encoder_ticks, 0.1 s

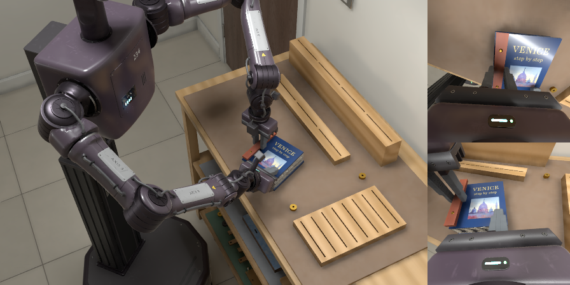R joints 65 17 -114 80 3 -1 -111, 482 157 75, 25 82 -52, 96 -30 0, 0. L joints 87 54 -116 109 -63 -11 36, 401 242 84, 0 0 -100, 95 -30 0, 21. Torso joints 838. Base. Camera 874 -925 1498, -32 59 -74, 90 42 -6
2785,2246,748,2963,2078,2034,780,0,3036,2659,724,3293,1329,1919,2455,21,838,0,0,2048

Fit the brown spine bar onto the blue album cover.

2785,2245,747,2961,2073,2033,781,0,3035,2659,724,3293,1330,1918,2456,16,838,0,0,2048
